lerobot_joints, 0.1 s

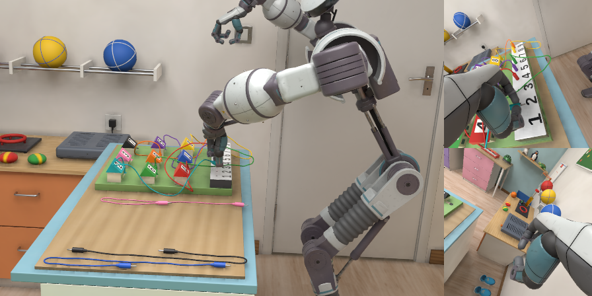R joints 157 94 -96 129 87 -85 34, 525 -450 401, 0 0 -100, 100 0 0, 8, tips 24 39 134, 26 79 135, 9 55 93. L joints -3 100 11 128 116 -40 -48, 476 307 91, -7 -3 -100, -30 95 0, 0, tips 24 -46 134, 27 -72 136, 9 -56 80. Torso joints 406. Base. Camera 322 2113 688, 8 -96 -28, -99 -9 5
{"right_j1.pos": 157.0, "right_j2.pos": 94.2, "right_j3.pos": -96.3, "right_j4.pos": 128.5, "right_j5.pos": 86.6, "right_j6.pos": -85.3, "right_j7.pos": 34.4, "right_grip.pos": 6, "right_thumb_x.pos": 24.1, "right_thumb_y.pos": 38.6, "right_thumb_z.pos": 133.7, "right_index_x.pos": 26.1, "right_index_y.pos": 78.6, "right_index_z.pos": 135.5, "right_middle_x.pos": 8.7, "right_middle_y.pos": 54.6, "right_middle_z.pos": 92.7, "left_j1.pos": -2.7, "left_j2.pos": 100.0, "left_j3.pos": 10.8, "left_j4.pos": 127.9, "left_j5.pos": 115.9, "left_j6.pos": -40.4, "left_j7.pos": -48.5, "left_grip.pos": 0, "left_thumb_x.pos": 23.6, "left_thumb_y.pos": -45.7, "left_thumb_z.pos": 133.5, "left_index_x.pos": 26.8, "left_index_y.pos": -71.8, "left_index_z.pos": 136.5, "left_middle_x.pos": 8.7, "left_middle_y.pos": -55.6, "left_middle_z.pos": 80.0, "t1.pos": 405.9, "forward.pos": 0.0, "left.pos": 0.0, "turn_left.pos": 0.0}

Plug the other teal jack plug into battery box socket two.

{"right_j1.pos": 157.0, "right_j2.pos": 94.2, "right_j3.pos": -96.3, "right_j4.pos": 128.5, "right_j5.pos": 86.6, "right_j6.pos": -85.3, "right_j7.pos": 34.4, "right_grip.pos": 7, "right_thumb_x.pos": 24.0, "right_thumb_y.pos": 38.0, "right_thumb_z.pos": 133.1, "right_index_x.pos": 25.9, "right_index_y.pos": 78.4, "right_index_z.pos": 136.2, "right_middle_x.pos": 8.7, "right_middle_y.pos": 53.9, "right_middle_z.pos": 92.7, "left_j1.pos": -3.4, "left_j2.pos": 99.7, "left_j3.pos": 10.5, "left_j4.pos": 126.1, "left_j5.pos": 119.9, "left_j6.pos": -40.9, "left_j7.pos": -44.0, "left_grip.pos": 0, "left_thumb_x.pos": 25.1, "left_thumb_y.pos": -51.2, "left_thumb_z.pos": 131.0, "left_index_x.pos": 27.4, "left_index_y.pos": -66.8, "left_index_z.pos": 133.6, "left_middle_x.pos": 8.7, "left_middle_y.pos": -55.6, "left_middle_z.pos": 80.1, "t1.pos": 405.9, "forward.pos": 0.1, "left.pos": -0.1, "turn_left.pos": 0.0}
